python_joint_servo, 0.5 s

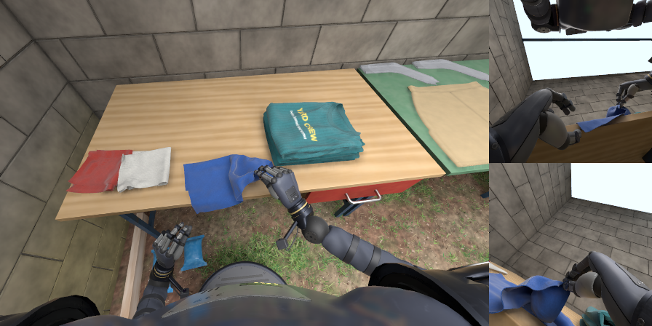R joints -8 42 -43 116 50 33 -28, 422 -80 882, 79 53 -31, 25 17 95, 0, tips 16 42 125, 22 51 125, 6 48 126, -10 43 56, -22 42 51. L joints -20 2 7 65 157 -102 -149, 306 164 765, 79 -58 21, 18 -11 -98, 37, tips 15 -21 124, 24 -73 125, 6 -74 125, -10 -40 66, -22 -40 59. Torso joints 671. Base. Head -5 55. Camera 122 -6 1371, 57 -5 -82, -9 -100 0
right.servo_j([-0.146, 0.736, -0.748, 2.019, 0.877, 0.584, -0.491])
right.gripper.move(0.000)
right.move_thumb(0.016, 0.042, 0.125)
right.move_index(0.022, 0.051, 0.125)
right.move_middle(0.006, 0.048, 0.126)
right.move_ring(-0.010, 0.043, 0.056)
right.move_little(-0.022, 0.042, 0.051)
left.servo_j([-0.347, 0.040, 0.114, 1.129, 2.740, -1.785, -2.606])
left.gripper.move(0.037)
left.move_thumb(0.015, -0.021, 0.124)
left.move_index(0.024, -0.073, 0.125)
left.move_middle(0.006, -0.074, 0.125)
left.move_ring(-0.010, -0.040, 0.066)
left.move_little(-0.022, -0.040, 0.059)
torso.move(0.671)
base.move(0.000, 0.000, 0.000)
head.move(-0.088, 0.960)

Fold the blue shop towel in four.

right.servo_j([-0.147, 0.736, -0.747, 2.021, 0.878, 0.582, -0.492])
right.move_thumb(0.019, 0.078, 0.107)
right.move_index(0.019, 0.034, 0.117)
right.move_middle(0.003, 0.031, 0.115)
right.move_ring(-0.011, 0.043, 0.056)
right.move_little(-0.021, 0.042, 0.051)
left.servo_j([-0.186, 0.022, 0.026, 0.845, 2.834, -1.999, -2.736])
left.gripper.move(0.032)
left.move_thumb(0.015, -0.023, 0.124)
left.move_index(0.024, -0.071, 0.125)
left.move_middle(0.006, -0.072, 0.125)
left.move_ring(-0.010, -0.041, 0.066)
left.move_little(-0.021, -0.040, 0.059)
head.move(-0.085, 0.960)
